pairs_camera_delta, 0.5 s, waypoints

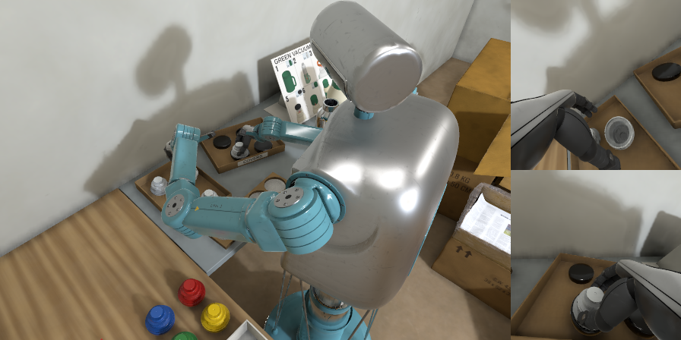R -63 -87 1382, -47 67 58, -13 -70 70, 43, tips 17 15 124, 22 72 125, 4 73 124. L -247 -23 1216, 8 66 75, 73 47 -50, 86, tips 15 4 125, 21 -98 126, 4 -97 125. Base. Camera 1796, -1 -72 -70

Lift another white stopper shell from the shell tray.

R: position x=+1 y=+5 z=+3 rotation rx=-0.5 ry=+0.9 rz=-0.8 grip=-16 thumb thumb_x=+3 thumb_y=+46 thumb_z=-17 index index_x=-1 index_y=-28 index_z=-10 middle middle_x=+0 middle_y=-15 middle_z=-4 | L: position x=-1 y=+0 z=+2 rotation rx=-0.1 ry=+0.1 rz=+0.0 grip=+1 thumb thumb_x=+0 thumb_y=+0 thumb_z=+0 index index_x=+0 index_y=+1 index_z=+0 middle middle_x=+0 middle_y=+0 middle_z=+0 | base forward=+0 left=+0 turn_left=+0.0
